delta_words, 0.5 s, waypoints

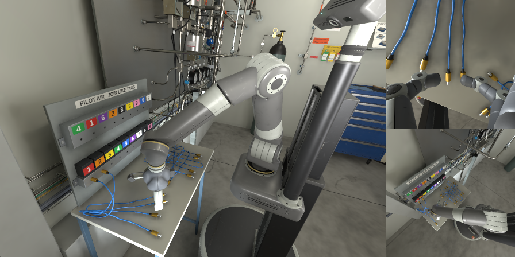R -112 581 515, -3 99 13, -23 -13 96, 37, tips 0 -31 158, 30 125 157, 0 29 160, -30 122 159. Camera 1353, 3 45 89, 100 -6 0

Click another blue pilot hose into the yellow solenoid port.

R left 1 down 15 tipnear 3 tipright 1 close 10t500505500i500501500m500495500r500503497
